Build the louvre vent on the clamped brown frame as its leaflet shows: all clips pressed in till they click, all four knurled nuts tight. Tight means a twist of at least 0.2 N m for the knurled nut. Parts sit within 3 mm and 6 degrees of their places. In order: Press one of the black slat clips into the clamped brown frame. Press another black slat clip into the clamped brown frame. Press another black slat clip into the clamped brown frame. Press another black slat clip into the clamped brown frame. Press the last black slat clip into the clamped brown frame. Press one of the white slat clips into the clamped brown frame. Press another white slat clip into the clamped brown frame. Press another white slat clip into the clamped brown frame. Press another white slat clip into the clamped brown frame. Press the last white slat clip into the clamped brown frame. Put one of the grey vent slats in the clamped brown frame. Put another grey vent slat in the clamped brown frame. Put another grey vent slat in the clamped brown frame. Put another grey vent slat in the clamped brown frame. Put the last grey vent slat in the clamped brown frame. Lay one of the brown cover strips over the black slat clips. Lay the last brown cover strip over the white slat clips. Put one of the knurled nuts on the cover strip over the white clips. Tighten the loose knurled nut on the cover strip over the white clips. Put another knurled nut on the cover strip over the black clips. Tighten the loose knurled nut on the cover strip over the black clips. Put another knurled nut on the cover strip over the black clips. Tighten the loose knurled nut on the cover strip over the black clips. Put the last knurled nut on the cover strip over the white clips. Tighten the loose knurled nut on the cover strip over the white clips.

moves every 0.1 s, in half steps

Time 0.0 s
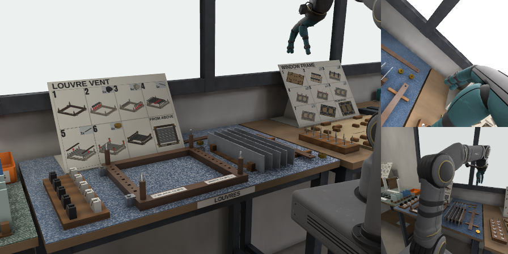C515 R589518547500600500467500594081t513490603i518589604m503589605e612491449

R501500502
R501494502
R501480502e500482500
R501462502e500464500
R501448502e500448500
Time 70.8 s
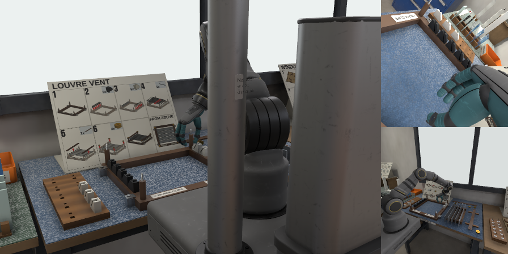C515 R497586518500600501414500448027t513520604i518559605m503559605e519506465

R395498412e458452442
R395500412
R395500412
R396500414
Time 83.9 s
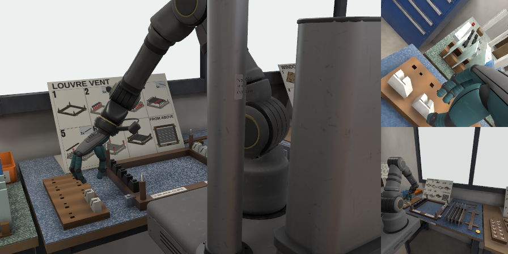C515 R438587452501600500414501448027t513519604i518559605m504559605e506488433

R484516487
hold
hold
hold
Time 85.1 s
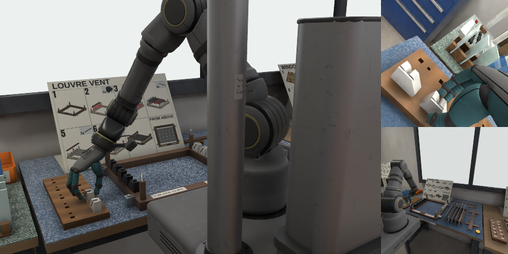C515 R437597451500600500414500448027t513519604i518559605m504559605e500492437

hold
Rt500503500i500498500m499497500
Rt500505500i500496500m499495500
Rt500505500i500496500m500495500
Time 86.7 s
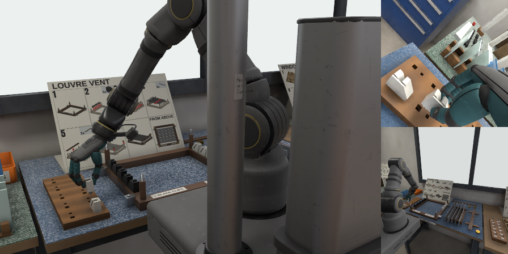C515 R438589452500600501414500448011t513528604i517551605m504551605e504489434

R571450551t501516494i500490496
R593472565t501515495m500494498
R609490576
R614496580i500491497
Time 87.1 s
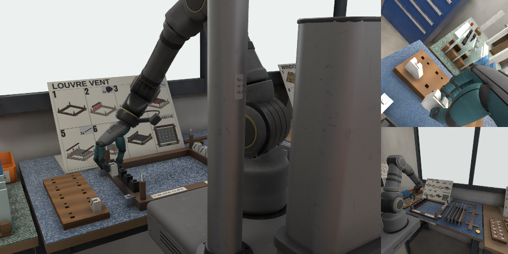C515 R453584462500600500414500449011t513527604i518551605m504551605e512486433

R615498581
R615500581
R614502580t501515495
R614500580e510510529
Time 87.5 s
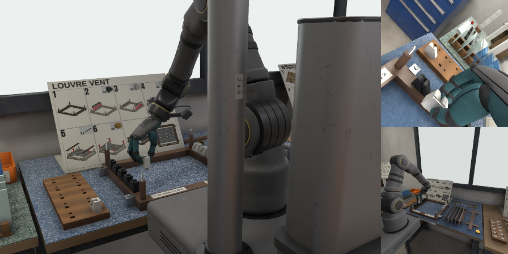C515 R472584475500600500414500448011t513527604i519551605m504551605e516485437

R615500581t501514495
R615500581i499492497
R615500581
R614500580
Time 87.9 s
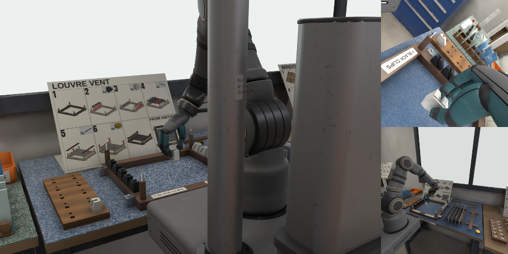C515 R490584489500600500414500448011t513528604i518551605m504551605e518488443

R614500580t501515495i499491497
R614500580
R616500578
R612502576
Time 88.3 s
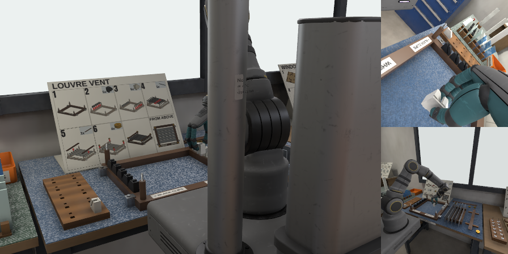C515 R509584502500600500414500448011t513528604i518551605m504551605e521493452

R598514566
R577528554
R548536535e509540542
R524536518e500530529
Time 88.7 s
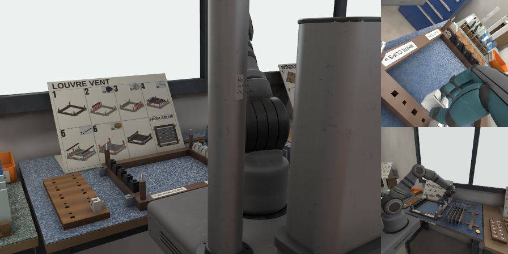C515 R521588510500600500414500448011t513528604i518551605m504551605e525500462

R508526504
hold
R500504500
hold
hold
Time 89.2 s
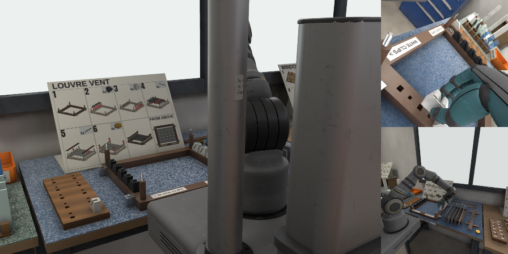C515 R522590510500600500414500448011t513528604i518551605m504551605e524502463

hold
R500506500498500501500
R500512500499498503500
R500520500
R500522500499498503500
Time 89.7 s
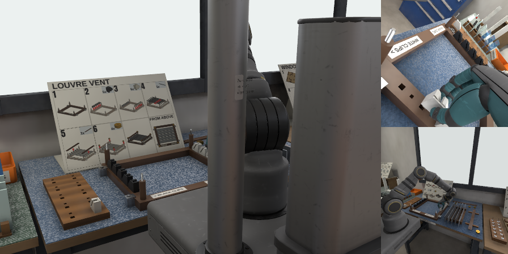C515 R522593510499600500415499448011t513528604i518551605m504551605e524503464

R500524500
R500524500
R500524500
R500524500
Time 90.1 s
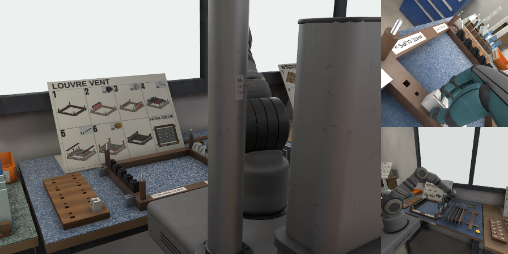C515 R522596510498600500415498447011t513528604i518551605m504551605e525505466

R501508502
R498498501
R498496501t502516494
hold
hold
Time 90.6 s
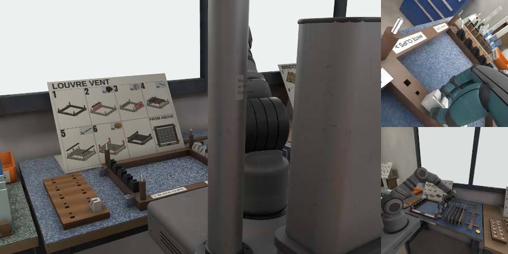C515 R522596510498600500415498447012t513527604i518551605m504551605e525505466

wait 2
R498500501t501512496i500493498m500495498
Rt500504499i500498499m500498499
Rt500499500i500501500m500501500
Rt500499500m500502500
Rt500499500i500502500m500502500
Rt500498500i500503500m500503500
Rt500495500i500506500m500506500
Rt499495500
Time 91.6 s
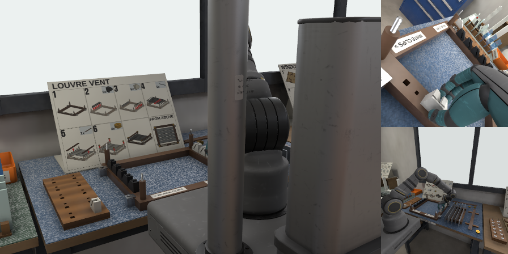C515 R522596510498600500415498447019t513523604i518555605m504555605e525505466

hold
hold
R500498500
R500488500m499501500
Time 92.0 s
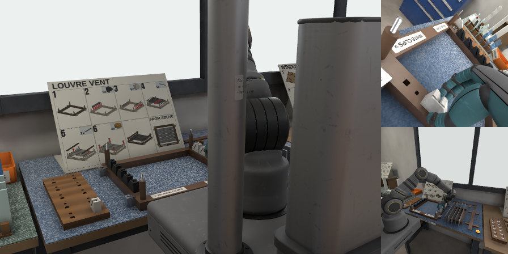C515 R522596510498600500415498447026t513520604i518558605m504559605e525505466

R499474498
R489452491501502497500
R473440477
R444450453501502497500
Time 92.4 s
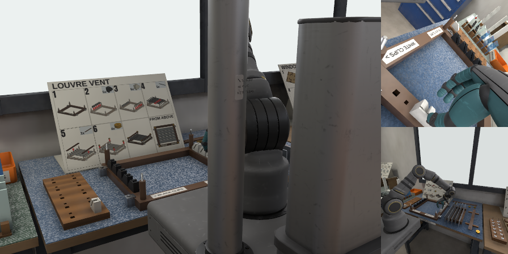C515 R519589508500600500414500448027t513520604i518558605m503559605e524501462

R421470433
R403488418
R397496413i500501500e474456433
R395498409
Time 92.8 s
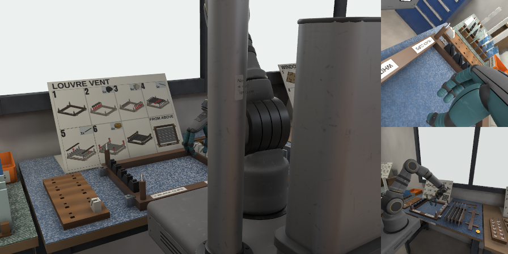C515 R504586495500600500414500449027t513520604i518559605m503560605e521492451

R395500409
R395498409
R396498411
R396498411
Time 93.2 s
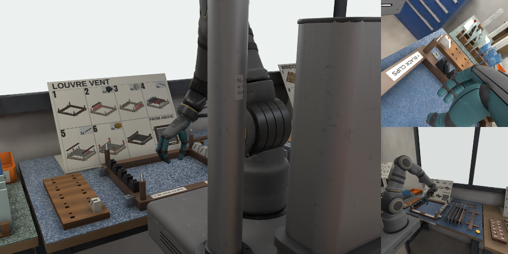C515 R486586480500600500414500449027t513519604i518559605m503560605e518487441

R396500411
R398500410
R398500410
R401498408
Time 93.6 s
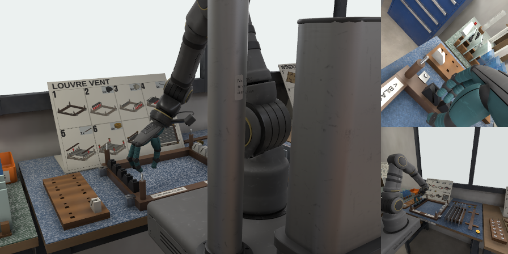C515 R469586466500600500414500448027t513519604i518559605m503560605e517484434

R402498405
R405498403
R407500401
R413502404
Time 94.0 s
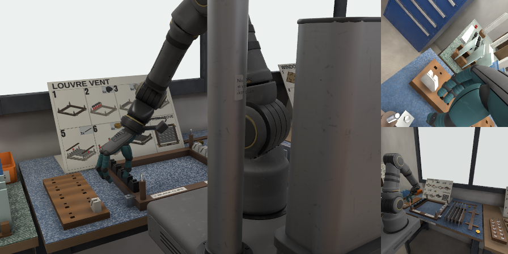C515 R454586449500600500414500448027t513519604i518559605m503560605e515483429

R422504413
R446512438
R468518464
R487516485
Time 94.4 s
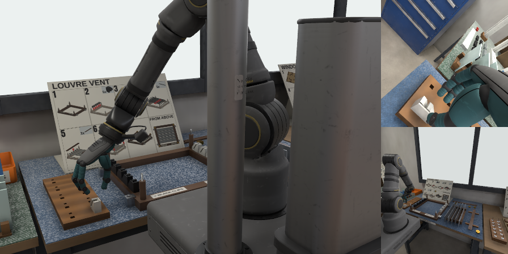C515 R445588439500600500414500448027t513519604i518559605m503560605e512484428

hold
hold
hold
hold
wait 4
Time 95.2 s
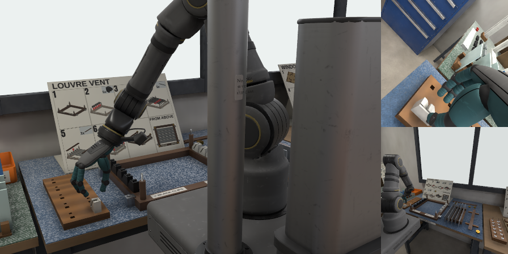C515 R444589439500600500414500448027t513519604i518559605m503560605e511485428

R499508503
R499520503
R499530503
R501536502e473514511
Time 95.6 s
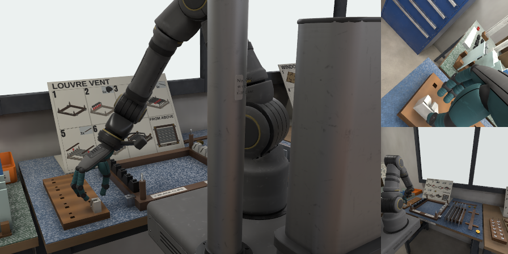C515 R444592439500600500414500448027t513519604i518559605m503560605e509486430

R501534502
R501528502
R501518502
hold
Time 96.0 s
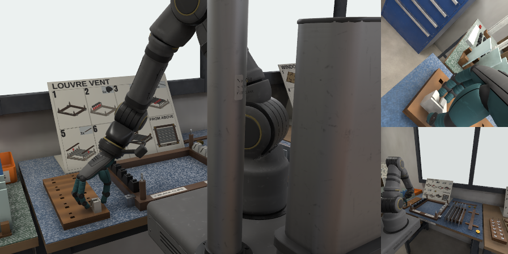C515 R444597439500600500414500448027t513519604i518559605m503560605e506487431

hold
Rt500502500i500499500m500497500
Rt500505500i500493500m500495500
Ri500491500
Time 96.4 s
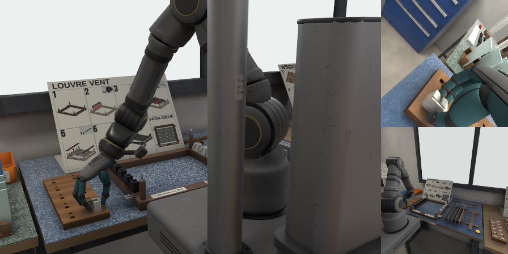C515 R444597439500600500414500448021t513522604i518556605m503556605e506488432

Rt500504500i499496500m500495500
Rt500504500i499496500m500495500
hold
R501498502t500500499i500501500m501500500
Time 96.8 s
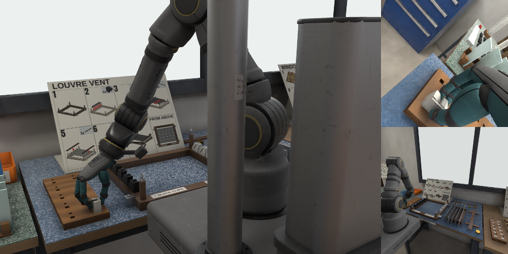C515 R444597439500600500414500448014t513525605i517552605m503552605e506488431

R501492502t501511496i500494497m501497498
R501482502t502522492i500487495m500494497
R501464502t503526489i499483493m500491496
R503448505t503527487i499482492m500490495
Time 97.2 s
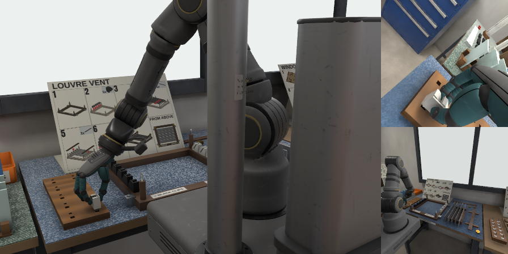C515 R444594439500600500414500448010t513528603i517551605m503551605e507487430

R515434522t503526488m501490496
R531432542t503524489i499482493
R553448571t502523490i498484493m500491496
R573470590t502521492i499486495m500492497
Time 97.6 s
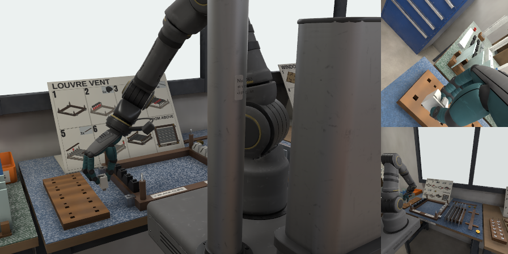C515 R450584446499600500414500448010t513528604i517551605m504551605e514483427

R589488599t502518493i500487495m500493497
R601496599t501516494i499488496m500494497
R608500591t501515495i499490496
R613500585t501514495m500495498
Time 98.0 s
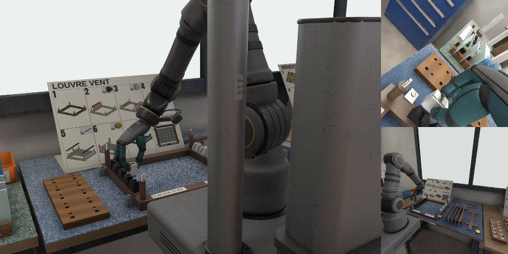C515 R466583462499600500414499449011t513527604i517551605m503551605e518483430

R617502580t501513495
R619502576i500491497
R621502575t501515495i500490497
R618500575t502518494i500488496m500494498
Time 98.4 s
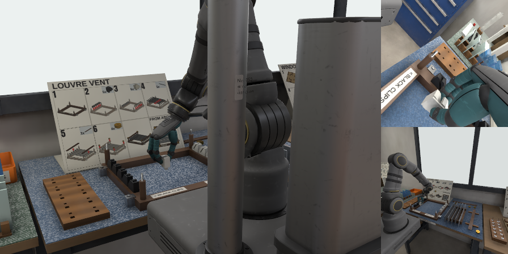C515 R485583475499600500414499449011t513527604i517551605m503551605e521484434

R619500576t502519493i500487495
R619500576t502518493i500488495
R621502575t501517494e503522554
R620502573t501516494i499489496
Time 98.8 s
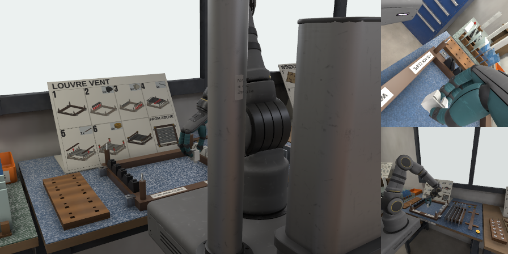C515 R505583487499600500414499448011t513527604i518550605m503551605e522486442

R620502573i499490496
R616502571t501515495m501495498
R601514564i500491497
R581528552t501514495
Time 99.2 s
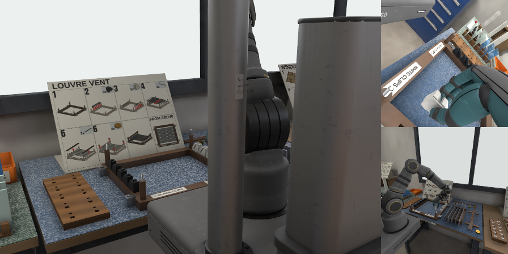C515 R523584498499600500414499448011t513527604i518551605m504551605e524492453

R550538531
R525538515
R508526504
hold
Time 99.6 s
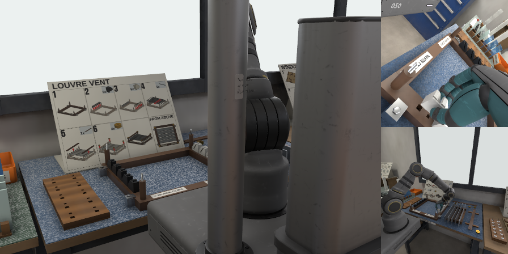C515 R527590501500600500414500448011t513527604i518551605m504551605e526497459

hold
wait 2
R500506500
R500512500501502502500
R502518499499504503500
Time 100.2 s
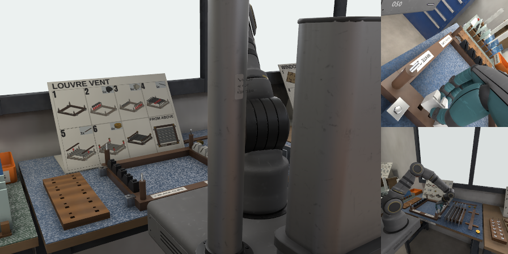C515 R527591501500600500414500449011t513527604i518551605m504551605e526497459

R502520499
R500522500
R500524500t502514495
R500522500
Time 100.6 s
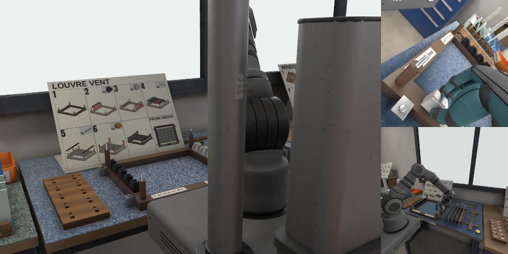C515 R527595501499600500413499450011t513527604i518551605m504551605e526499461

R501518502
R501506502
R501496502t502515495i499490496
Rt502516495i499489496
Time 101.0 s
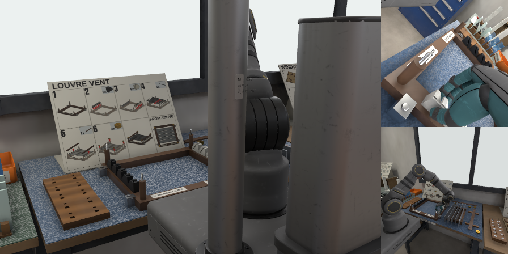C515 R527596501498600500413499450011t513527604i518550605m504551605e527499462

Rt502517494m500494497
hold
Rt502516494
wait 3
R500500500t502512496i499492497m500496498
Rt500504499i500497499m500498499
Rt500499500i500501500m500501500
Rt500499500i500501500m500501500
Rt500498500i500502500m500502500
Rt500498500i500502500m500502500
Rt500495500i500506500m500506500
